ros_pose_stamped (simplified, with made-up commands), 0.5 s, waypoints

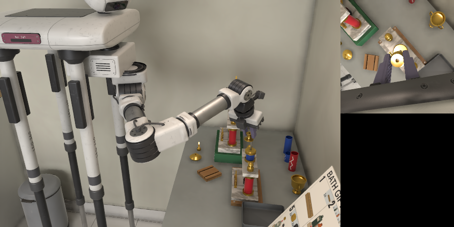R 695 -18 260, 22 39 -90, 88 -48 0, 23. Base. Camera 625 -1096 856, -19 88 -44, 98 20 -3
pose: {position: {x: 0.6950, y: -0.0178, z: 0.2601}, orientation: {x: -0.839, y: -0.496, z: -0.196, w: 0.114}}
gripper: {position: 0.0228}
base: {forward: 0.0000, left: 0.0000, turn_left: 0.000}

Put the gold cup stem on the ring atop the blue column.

pose: {position: {x: 0.7069, y: -0.0060, z: 0.2363}, orientation: {x: -0.839, y: -0.496, z: -0.194, w: 0.113}}
gripper: {position: 0.0179}
base: {forward: -0.0002, left: 0.0000, turn_left: 0.000}
